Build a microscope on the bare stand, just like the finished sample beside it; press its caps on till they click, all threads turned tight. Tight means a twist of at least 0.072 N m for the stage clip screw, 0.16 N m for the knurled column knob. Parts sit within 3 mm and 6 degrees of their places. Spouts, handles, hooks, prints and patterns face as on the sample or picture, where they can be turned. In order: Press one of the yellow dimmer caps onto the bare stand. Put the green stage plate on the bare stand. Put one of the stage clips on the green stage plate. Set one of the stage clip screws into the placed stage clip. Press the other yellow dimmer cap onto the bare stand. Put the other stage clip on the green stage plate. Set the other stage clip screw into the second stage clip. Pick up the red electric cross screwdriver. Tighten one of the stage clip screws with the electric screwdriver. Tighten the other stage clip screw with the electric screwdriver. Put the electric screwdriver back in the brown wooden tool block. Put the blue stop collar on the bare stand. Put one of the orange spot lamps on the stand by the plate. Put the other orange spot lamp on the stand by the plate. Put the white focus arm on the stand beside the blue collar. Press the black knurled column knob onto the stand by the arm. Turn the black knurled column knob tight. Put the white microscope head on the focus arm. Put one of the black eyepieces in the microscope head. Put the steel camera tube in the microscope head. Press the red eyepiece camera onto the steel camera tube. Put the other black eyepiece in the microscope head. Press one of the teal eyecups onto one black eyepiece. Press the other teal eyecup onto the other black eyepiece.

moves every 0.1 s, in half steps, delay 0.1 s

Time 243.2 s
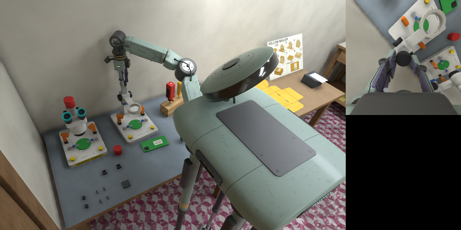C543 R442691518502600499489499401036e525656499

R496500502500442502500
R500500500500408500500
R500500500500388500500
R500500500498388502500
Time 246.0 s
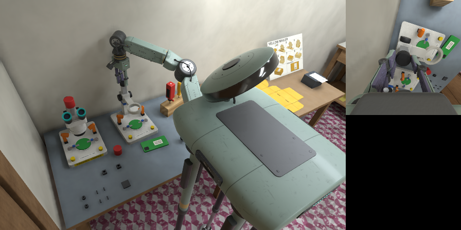C543 R442691518501600499569499427036e525657499

R498500502502610500500
R496500502502592500510e498496498
R496500502502552500500
R498500502500502500500
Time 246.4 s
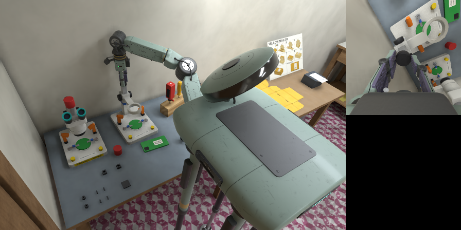C543 R442691518501600499500499400038e525654498

R502500500500448500500
R500500500500408500500
R500500500498388500500
R500500500498386500500
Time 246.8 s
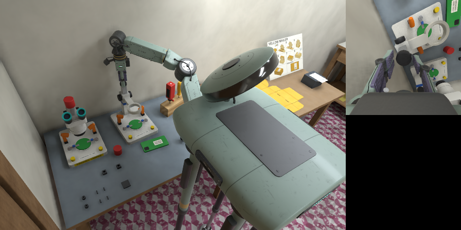C543 R442691519502600500527499404047e525656499

R500500500498386502500
R500500498498386502500
R500500500498388500500
R500502500500386500500
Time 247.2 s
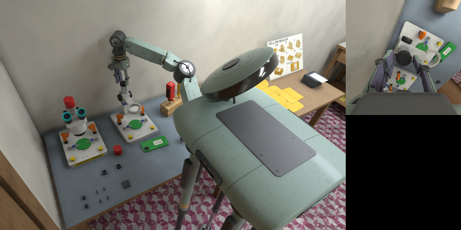C543 R442691519501600499589499454047e524660501

R500502500500384500500
R500500500498386500500
R498500500498386500500
R500500500498386500486
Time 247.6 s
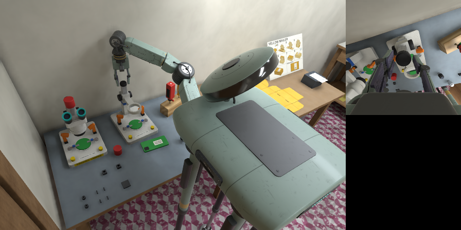C543 R442691519502600499590499543047e522665502

R500500500500394502500
R500500500498408502500
R500500500500446500500
R500500500500496498500
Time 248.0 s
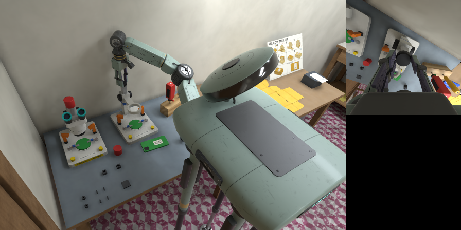C543 R442691519501600499541500591036e522667503

R500500500500552500500
R500500500502594500495
R500500500502610498500
R500500500502614498500
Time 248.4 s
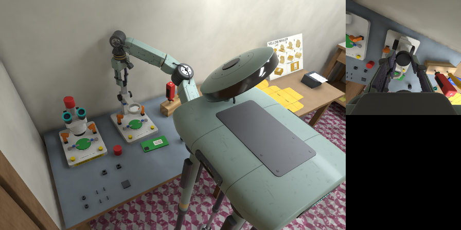C543 R442691519501600499575500566036e523665502

R500500500502614498500
R500500500502614498500
R498500500502616498500
R498500500502616498500
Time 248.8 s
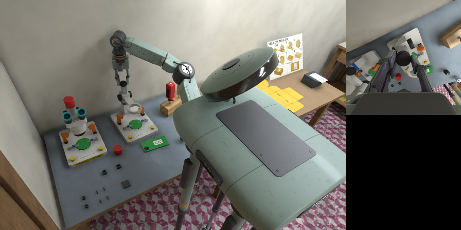C543 R442691519501600499600499501036e524663502

R498500500502614498500
R498500500502616498500
R498500500502614498500
R496500500502614498500
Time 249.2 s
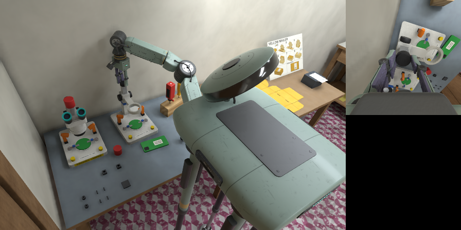C543 R442691519501600500561499421036e525658500

R496500500500608500500
R496500502502594500500
R496500502502560500500
hold
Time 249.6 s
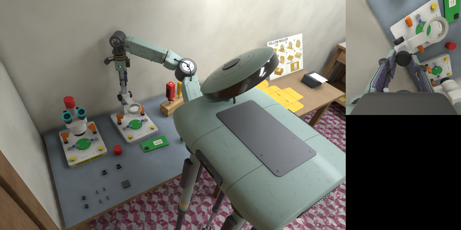C543 R442691518502600499500499400036e525656498

R496498502500504502500
hold
hold
R500500500500500500500
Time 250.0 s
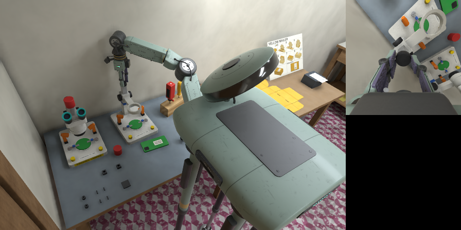C543 R442691518502600499489499401036e525655498

hold
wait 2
R498500502500492500511
R496500502500478502500
R496500502500442502500
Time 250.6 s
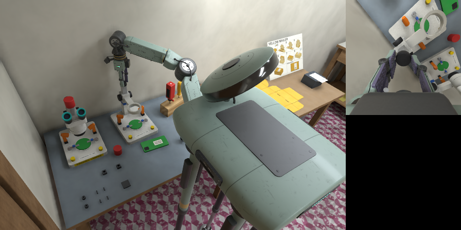C543 R442691519502600499496499400042e525656498

R500500500500406502500
R500500500498386500500
R502502500498382500500
R500502500498380500500
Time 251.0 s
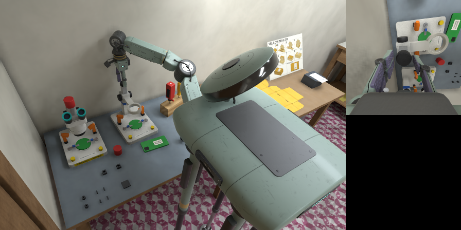C543 R442691519501600499556499417047e525658500

R500500500500386500485
R498500500500390500500
R500500500498406500500
R500500500498448500500
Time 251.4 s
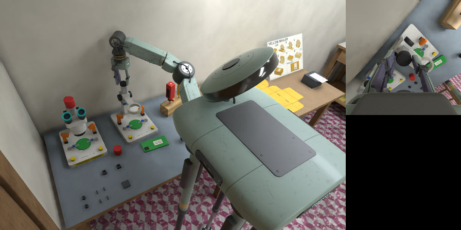C543 R442692519502600500598498482039e523662501

R498500502500498502500
R498500502502554500500
R498500502502596500495
R498500502502616500500
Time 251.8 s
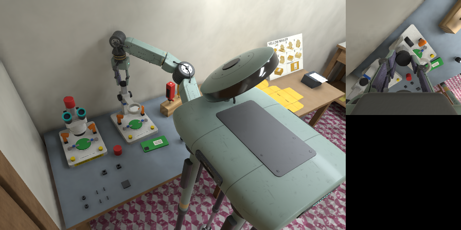C543 R442692518502600499593498463036e524662501

R498500502502618500500
R498500502504618500500
R498500502504618500500
R498500502502614500500
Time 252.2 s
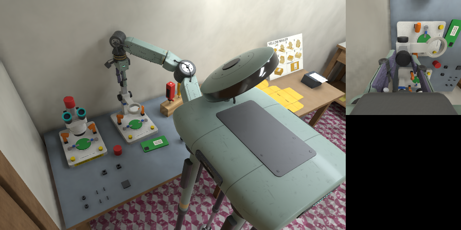C543 R442692518502600499536498407036e525658500

R498500502502600500500
R498498502502562500500
R498498502502526500500
hold
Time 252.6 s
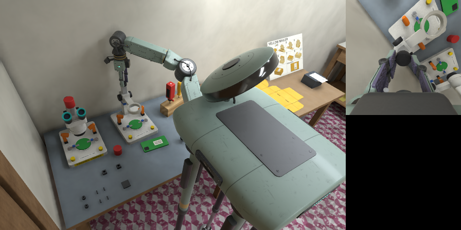C543 R442692518502600499492499400036e525656499

hold
hold
R498498502502504500514
hold
hold
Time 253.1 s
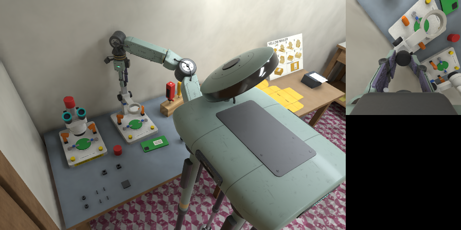C543 R442692518502600499491499400038e525656499

hold
hold
hold
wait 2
R500480500
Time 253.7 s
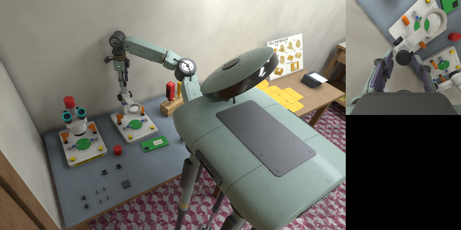C543 R442691519502600499490500401050e525656499

R504460498500498500540
R525452485500488502540
R551460472500476506540
R578480463500466506540
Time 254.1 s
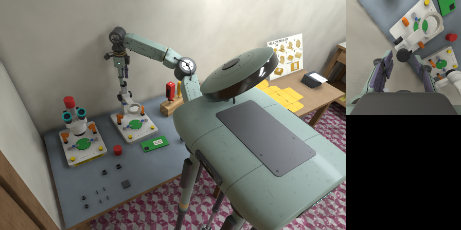C543 R443685517501600499493500400055e526653497

R590500456500460506540
R592516454498460506540
R596522456498460506540
R596524458496460506532
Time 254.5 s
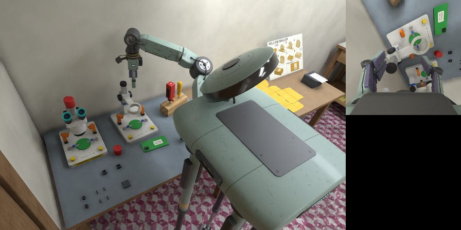C543 R460684509496600500519501402088e547653499

R596524460496458506500
R598524464496458504500
R598524466496460504500
R595522472494462504500e595536478
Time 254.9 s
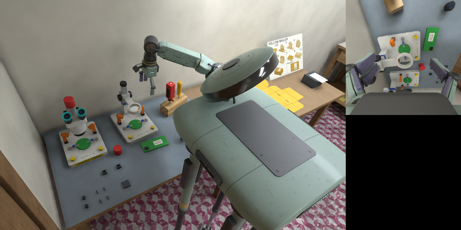C543 R480688501492600497546501411120e569662500

R589518478494464504500e592520466
R575514483496476502500e571516469
R550508490498488500500e549506474
R526504497e527496483
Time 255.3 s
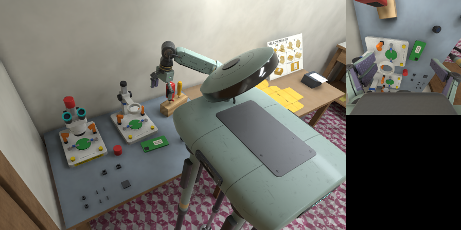C543 R498692496490599492566501425120e587668495

Re510494492
hold
hold
R500500500 B499498500
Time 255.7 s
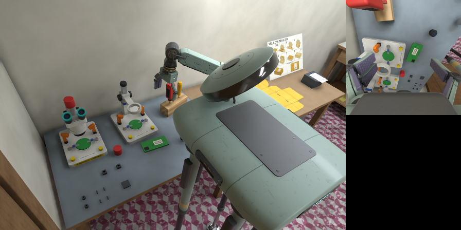C543 R502693496490599492567500426120e590667492

B497494500
B494487500
B490480500
B486473500
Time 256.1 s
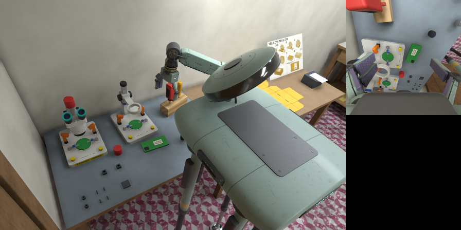C543 R505693496491599492567500426120e595667493

B483467500
B482463500
B481461500
B480459500
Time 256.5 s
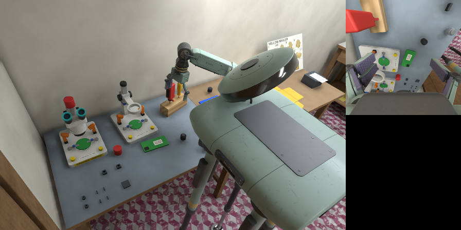C543 R521693497491599492567500426120e612667494

B478457501
B479458501
B480460500
B482465500
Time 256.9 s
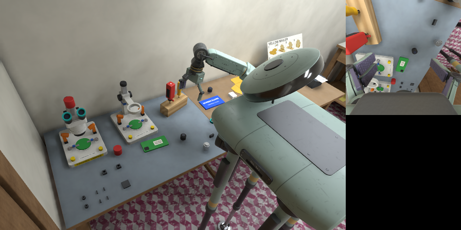C543 R538693498491599492567500426120e626667495

B484469500
B487473500
B490480500
B493487500
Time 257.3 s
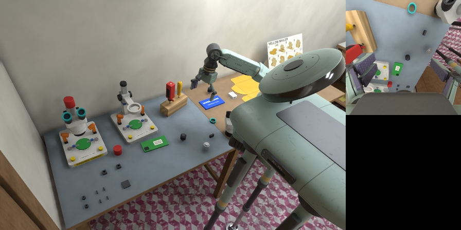C543 R553692499490599492567500426120e641667496

B497494500
hold
hold
hold
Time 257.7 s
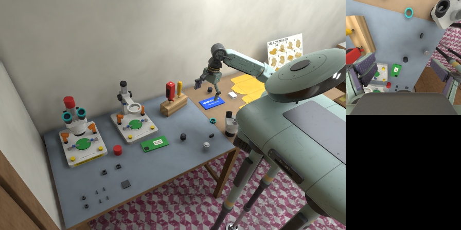C543 R557693500491599492567500426120e645667496

hold
hold
hold
R514498497500496500500
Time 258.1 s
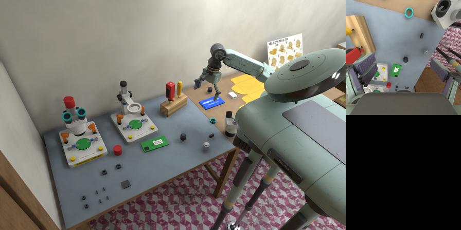C543 R557693500491599492567500426120e645667496

R530498491498490502500e529498479
R549502486498480502500e548500466
R561506483496472504500e558504457
R571508481496468504500e564504447
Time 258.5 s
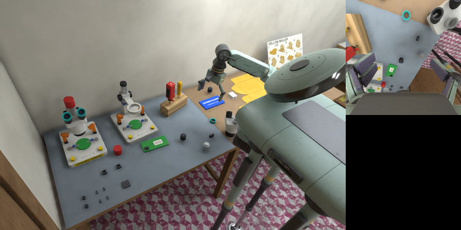C543 R564693497491599490574500433120e651667492

R575508481496466504500e565498437
R577510479494464502500e561496433
R579512480494464502500e555496430
R577514479494464502500e551496430
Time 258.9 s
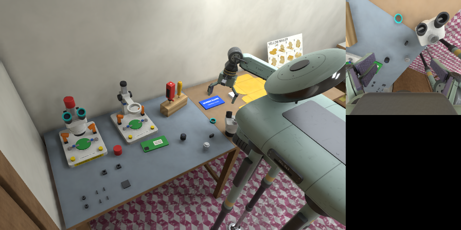C543 R580695493491598484588501453120e664668480

R575516479494464502500e547496428
R575522479494464500500e539494430
R569528481494466500500e533496433
R561540485494466500500e526504447
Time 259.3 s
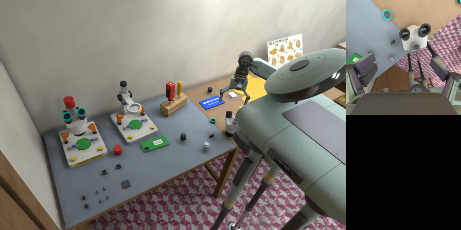C543 R597700489495597477598501481120e676667461

R542546490494470500500e518502463
R524544493496480500500e509494472
R510534496e505496482
R504518500
